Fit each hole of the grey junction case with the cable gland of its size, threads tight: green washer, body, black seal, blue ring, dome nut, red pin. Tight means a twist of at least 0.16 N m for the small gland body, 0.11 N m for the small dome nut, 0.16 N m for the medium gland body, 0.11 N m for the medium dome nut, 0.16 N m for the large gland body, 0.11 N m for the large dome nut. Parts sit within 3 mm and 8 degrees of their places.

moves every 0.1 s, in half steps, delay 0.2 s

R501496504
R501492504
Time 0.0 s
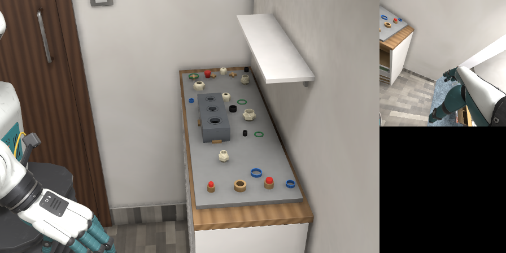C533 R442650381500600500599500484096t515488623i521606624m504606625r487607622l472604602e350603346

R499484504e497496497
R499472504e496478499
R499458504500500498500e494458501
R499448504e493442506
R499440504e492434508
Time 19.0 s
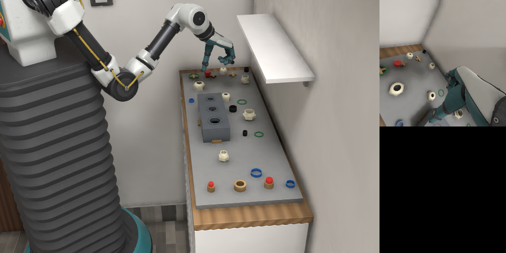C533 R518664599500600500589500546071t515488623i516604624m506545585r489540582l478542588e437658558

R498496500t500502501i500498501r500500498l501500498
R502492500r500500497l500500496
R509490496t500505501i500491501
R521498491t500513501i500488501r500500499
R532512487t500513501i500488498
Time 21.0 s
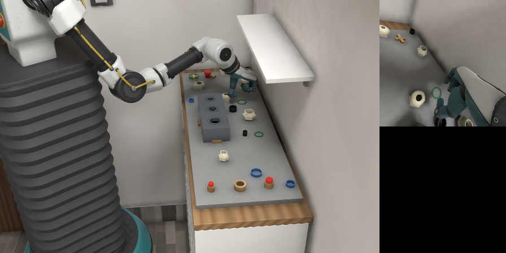C533 R538692591500600500589500545026t516518607i516575608m506543574r490540566l479539559e444655549

hold
R498496500
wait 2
R498498500
R500502500
R500506500
R500508502
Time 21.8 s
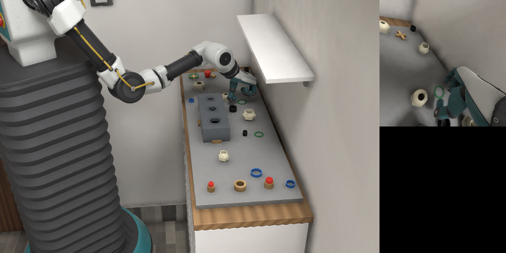C533 R538694591500600500589500545027t516517607i516576608m506543574r490541566l479539560e443655549

R499510502
R498510500
R498510499
R498510500
R496508501
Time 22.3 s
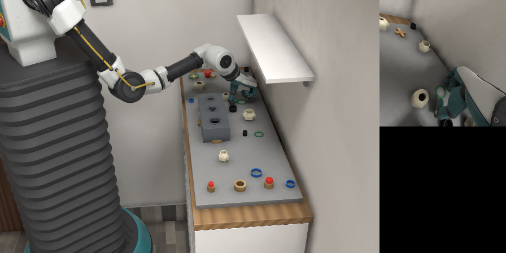C533 R539697591500600500589500545027t516517607i516576608m506543574r490541566l479539560e443655550

R496508501i500501500
R496496501
hold
hold
hold
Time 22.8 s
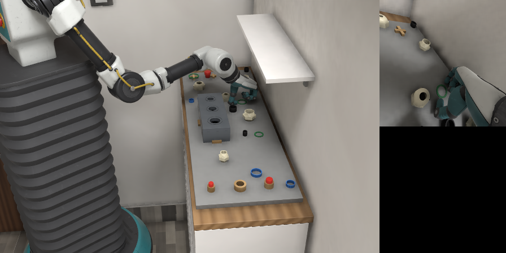C533 R539699590500600500589500545027t516518607i516576607m506543574r490541566l479539560e443655550

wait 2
R496498501
R494498501t501505500i500495500
hold
Ri501495500
Rt500502500i500495500
Ri500495500
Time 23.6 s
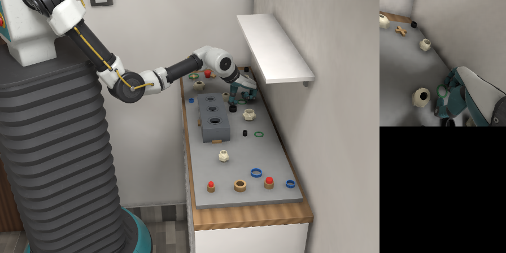C533 R538699591500600500589500545022t516521607i516573607m506543574r490541566l479539560e443655550

Rt500501500i500495501
Rt501503499i501495500
Rt501504500i501495500
R498498499t500501499i500498499r500500499
Rt500503499i501496498m500500497r500500497l500500498
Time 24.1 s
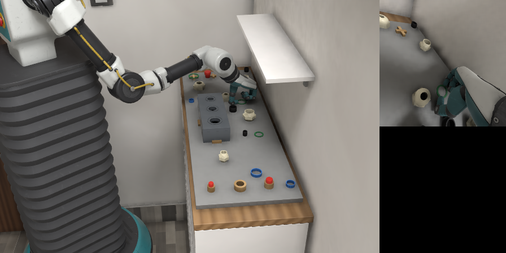C533 R538699591500600500589500545017t517523607i517568608m506543574r490541566l479539560e443655550

R496496499t500503498
R496476499t500504498i501495498m500500497r500500497l501500497
R495454497500502500500m500500497r500500497
R487426487500504500500m500500497r500500497l501501498
R473416473500508500500m500500497r500500497l500500498
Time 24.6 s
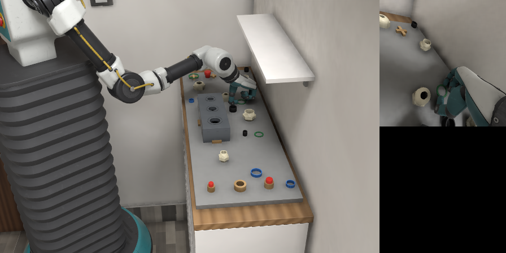C533 R538698590500600500589500545017t517524607i518568608m506543571r490540563l479539557e443655549

R456422453500512500500
R440440438500516500500m500500497r500501498l500500498
R431460424500518500500
R426474421500520500500
R426484419500520500500m500501499r499501499l500501499
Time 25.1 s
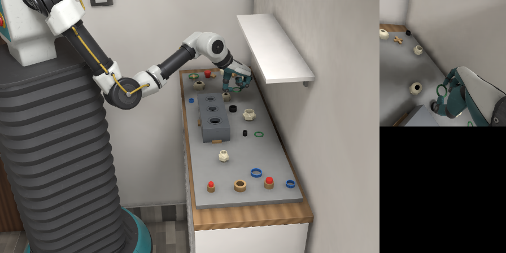C533 R531681582500600500592500538017t517524607i517568608m506543567r491541559l479539554e440657539

R426492421500520502500
R437502430500518502500
R446514445499514502500
R466524467498508500500
R482528486500504500500
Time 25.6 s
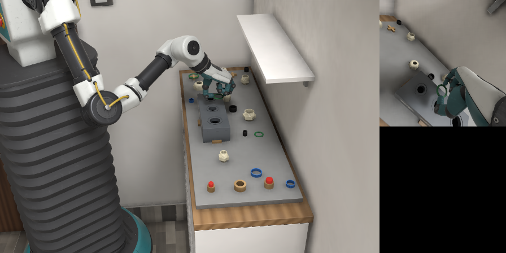C533 R514678563501600500597499523017t517524607i517568608m506544564r490542558l478541553e429653510

R495520497
hold
hold
hold
hold
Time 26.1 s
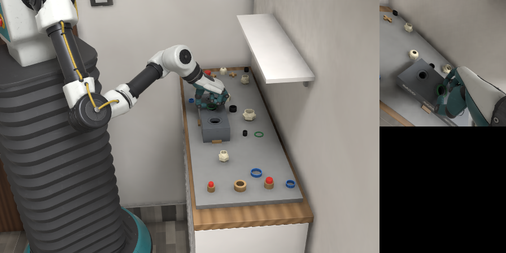C533 R510683558500600500598499519017t517524607i517568608m506544564r490542558l478541553e424651503

hold
hold
R501498504
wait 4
R501498504
R503502505
R503506503
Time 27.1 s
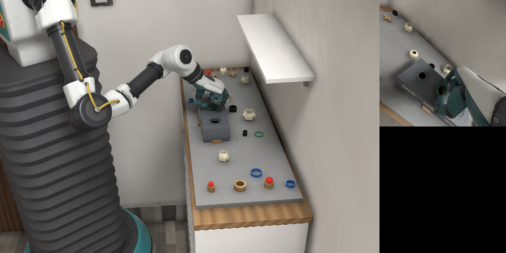C533 R510684559500600500598500519017t517524607i517568608m506544564r490542558l478541553e424651504

R500508502
R499508502
hold
hold
R499498502
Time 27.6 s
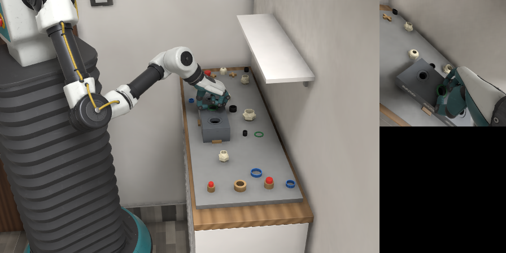C533 R511685559500600500598500519017t517524607i517568608m506544564r490542558l478541553e424652505

hold
Rt499503499i501494498r500501499
hold
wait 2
Rt499502499i500497499
Rt500501500i500499500
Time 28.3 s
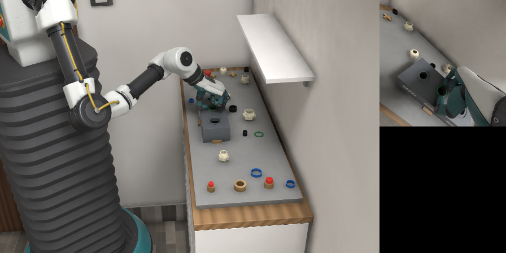C533 R510685559500600500598500519017t517524607i517568608m506544564r490543557l478541552e424653505

R500496502t500498500i500502500
Rt500495501i500504500
Rt499494500i499507500m500500502r500499502l500500501
R499498502t499497500i499505500m500499505
Rt500499499m500499507r500497504l501497503
Rm500500506r500497504l501497503
Rm500500504l501498503
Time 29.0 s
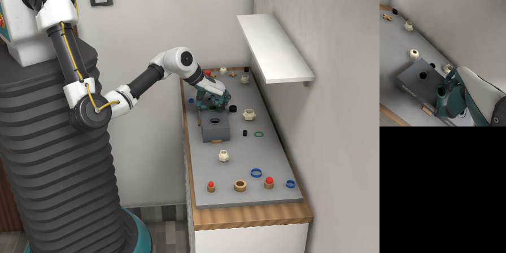C533 R511685559500600500598500519026t516518607i517574608m506544567r490542559l478541553e424652505

Rr500500502
R499488504m500500502r500500502l500500501
R498468509498496500500l500500501
R497454521500486500500t499497500i499503499r500500502l500501501
R494460536500474500500r500501501
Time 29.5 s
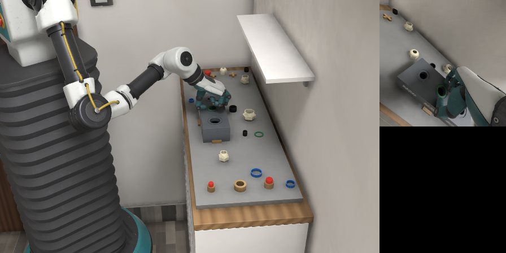C533 R510685559500600500598500519025t517519607i516575608m506543574r490539563l479538557e424652505

R491476551500464500500i500502500r500501501l500501501
R489492560500460500500r500501501
R490500562500458500500l500500501
R489504560500458500500
R489502560500458500500
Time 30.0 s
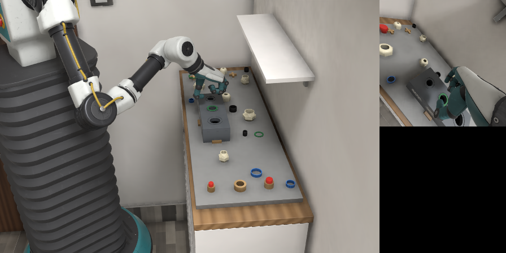C533 R509678568500600500592500540029t516516607i516578607m506544574r490540565l478539559e427653509

R489504560500458500500
R489504560500460500500
R489504558500460500500
R489502558500460500500
R491502558500458500500
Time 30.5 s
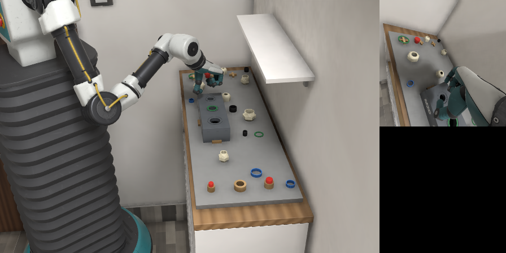C533 R507680582500600500573500569029t516516607i516578608m506544574r490540566l478539559e429658522

R491504558500458500500
R489504558500458502500
R487504558500460502500
R489502560500460500500
R489502560500460500500
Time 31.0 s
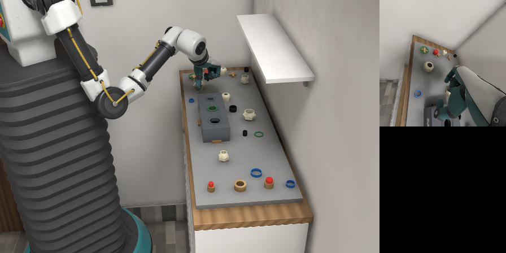C533 R504681595500600500545500589029t516516607i516578608m506544574r490540566l478539559e432660535

R489502558500458500500
R489502558500458500500
R489502558502458500500
R489502558502460500500
R489504558500460500500
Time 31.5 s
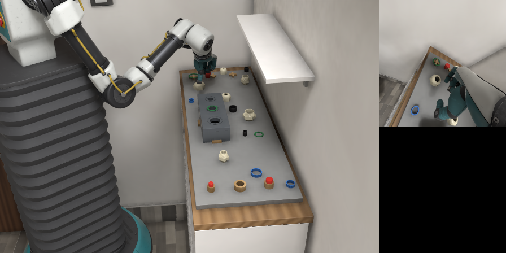C533 R502683609500600499512501599029t516516607i516578608m506544574r490540566l478539559e436659551

R487502558500460500500
R487502558500458500500
R486502557500458500500
R488502556500460500500
R489502558500460500500
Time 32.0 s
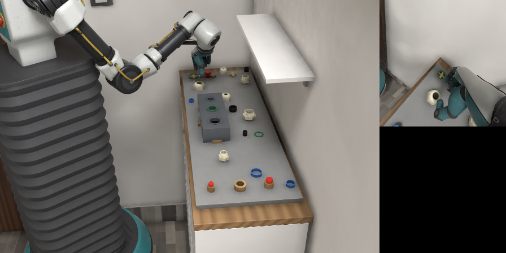C533 R500684624500600500477500597029t516516607i516578608m506544574r490540566l478539559e440654566

R489504558500460500500
R488506554500460498500
R489512550500464498500
R491520539502472500500
R493528524502484500500
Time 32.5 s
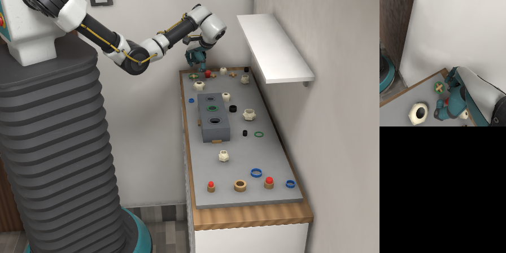C533 R498686637500600500446500584029t516516607i516578608m506544574r490540566l478539559e445644581

R496526509500492500500
R497514503
hold
hold
hold
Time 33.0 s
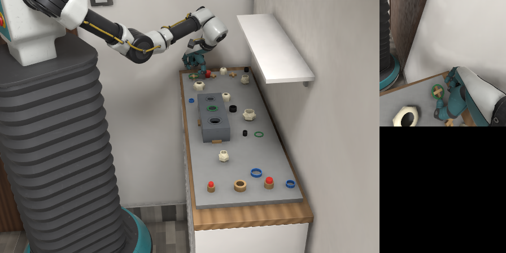C533 R497692643500600500434500576029t516516607i516578608m506544574r490540566l478539559e448638587

hold
R496498499
hold
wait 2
R496506499
R495516497
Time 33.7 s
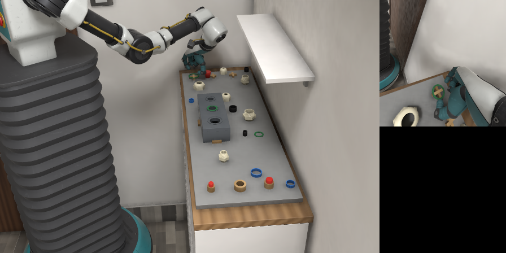C533 R496692643500600500435500576029t516516607i516578608m506544574r490540566l478539559e448639587

R495522497
R496516499
R496508501
hold
R498498500
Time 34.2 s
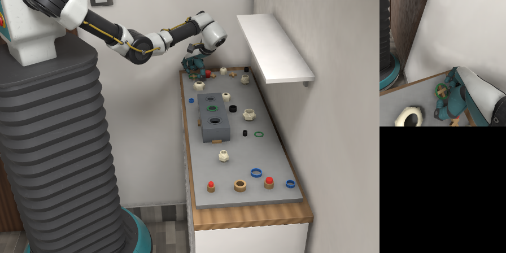C533 R496696642500600500435500576029t516516607i516578608m506544574r490540566l478539559e448639586

Rt501504500i501495500
Rt501505500
Ri501495500
Rt500504500i500495500
Ri500495500
Rt500499499i500499499
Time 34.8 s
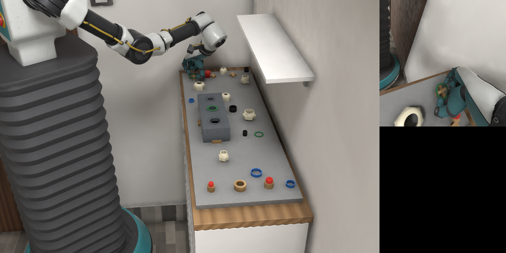C533 R496696642500600500435500576023t517520607i517573608m506544574r490540566l478539559e448639587

Rt500502498i500497498m500500498r500500498l501501499
Rm500500497r500500497l501501497
R498492500t500504499i500496499m500500497r500500497
R498472499i501495499m500500497r500500497l500500498
R498448490m500500497r500500497l500500498
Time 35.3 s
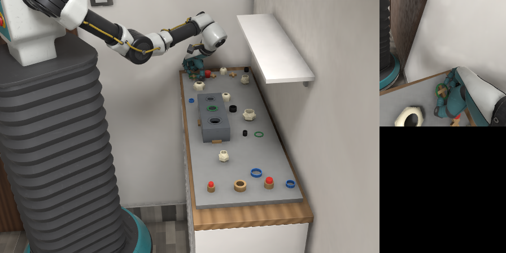C533 R496696642500600500435500576022t517520606i517572607m506544573r490540564l479539558e448639587

R503430467500504500500m500500497r500500497l500500498
R506426437500508500500
R511444407500512500500m500500497r500501498l500501498
R513466388500514500500
R515488379500514502500
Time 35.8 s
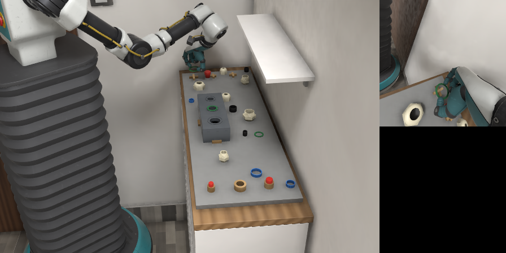C533 R497685637500600500436500577022t517521607i517572608m506544568r490540560l479540554e447643582

R515494378499514502500m500501498r500501499l500501499
R515496379498514500500
R515496379500514500500
R515496379500514500500
R515496378500514502500
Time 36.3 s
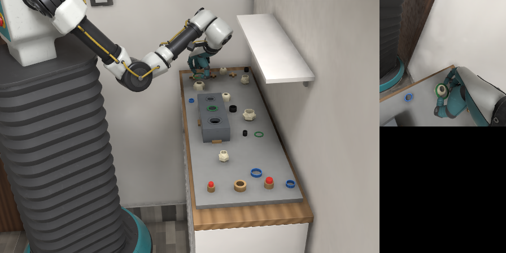C533 R501681609500600500446500584022t517521607i517572608m506545565r490542558l478541552e448651557

R515496379500514500500
R516496381500514500500
R516496381500514500500
R516496381500514502500
R516496381500514500500
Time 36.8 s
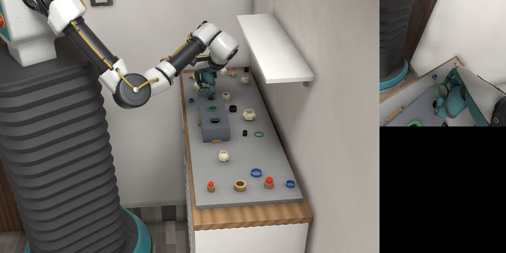C533 R505681579501600500456500590022t517521607i517572608m506545564r490542558l478541552e451646522

R516496383500514500500
R514498392500514500500
R513502407500512500500
R509510434500508500500
R505514460500504500500
